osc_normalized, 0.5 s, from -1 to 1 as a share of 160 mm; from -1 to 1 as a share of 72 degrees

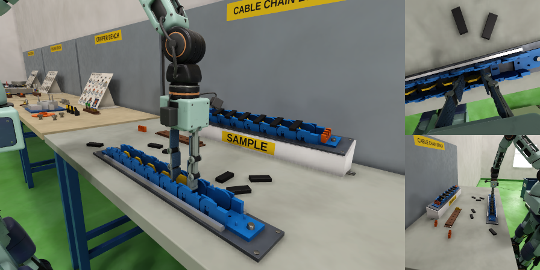R 352 -301 51, 0 1 -100, 0 -100 -1, 45. Base. Camera 39 -666 282, 69 68 -26, 70 -71 2

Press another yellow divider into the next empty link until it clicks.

[0.004, 0.005, -0.080, 0.000, 0.000, 0.000, 0.49, 0.000, 0.000, 0.000]
